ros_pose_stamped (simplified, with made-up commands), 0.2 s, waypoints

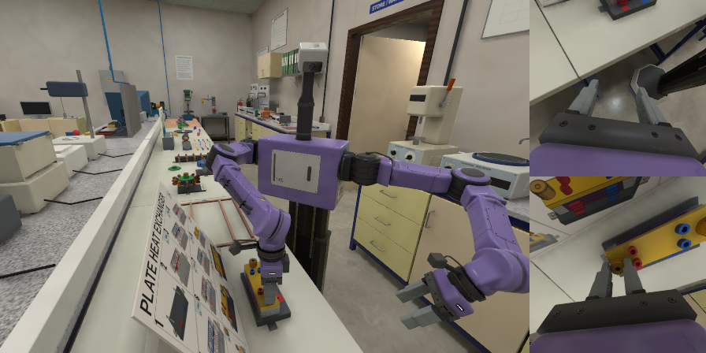R 520 106 1012, 0 0 -100, -84 -54 0, 24. L 412 415 1032, 11 -67 -74, -99 -15 -1, 67. Base. Camera 957 326 1505, -83 -45 -33, -49 87 2
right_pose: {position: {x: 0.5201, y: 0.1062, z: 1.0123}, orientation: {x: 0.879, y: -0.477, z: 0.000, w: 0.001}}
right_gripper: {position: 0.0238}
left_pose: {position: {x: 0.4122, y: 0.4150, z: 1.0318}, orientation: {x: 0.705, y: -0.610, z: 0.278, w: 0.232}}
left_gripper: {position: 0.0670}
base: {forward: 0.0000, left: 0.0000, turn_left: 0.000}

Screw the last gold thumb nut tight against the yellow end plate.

right_pose: {position: {x: 0.5204, y: 0.1055, z: 1.0122}, orientation: {x: 0.672, y: -0.740, z: -0.001, w: 0.001}}
right_gripper: {position: 0.0192}
left_pose: {position: {x: 0.4125, y: 0.4146, z: 1.0318}, orientation: {x: 0.705, y: -0.610, z: 0.278, w: 0.232}}
